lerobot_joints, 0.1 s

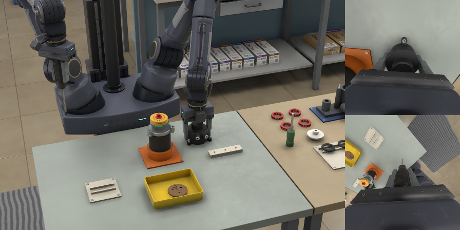R joints 46 -8 55 97 -13 90 -129, 338 -233 327, 0 0 -100, -67 -74 0, 29. L joints -2 26 -4 126 -36 32 29, 355 222 22, 0 0 -100, 0 100 0, 75. Torso joints 531. Base. Camera 1968 -352 1146, -82 24 -52, 30 95 -2
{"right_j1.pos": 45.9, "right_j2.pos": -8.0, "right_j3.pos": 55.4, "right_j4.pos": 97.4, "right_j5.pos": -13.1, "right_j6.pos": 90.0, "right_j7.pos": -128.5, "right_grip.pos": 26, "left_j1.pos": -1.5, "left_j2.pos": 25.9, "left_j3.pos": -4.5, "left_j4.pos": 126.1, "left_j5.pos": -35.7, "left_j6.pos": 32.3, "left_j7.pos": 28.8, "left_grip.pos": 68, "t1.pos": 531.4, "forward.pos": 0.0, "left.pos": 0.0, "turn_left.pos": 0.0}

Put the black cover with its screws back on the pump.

{"right_j1.pos": 45.9, "right_j2.pos": -8.0, "right_j3.pos": 55.4, "right_j4.pos": 97.4, "right_j5.pos": -13.1, "right_j6.pos": 90.1, "right_j7.pos": -128.6, "right_grip.pos": 17, "left_j1.pos": -1.6, "left_j2.pos": 25.0, "left_j3.pos": -4.1, "left_j4.pos": 126.1, "left_j5.pos": -35.2, "left_j6.pos": 33.2, "left_j7.pos": 28.4, "left_grip.pos": 58, "t1.pos": 531.5, "forward.pos": -0.1, "left.pos": 0.0, "turn_left.pos": 0.0}
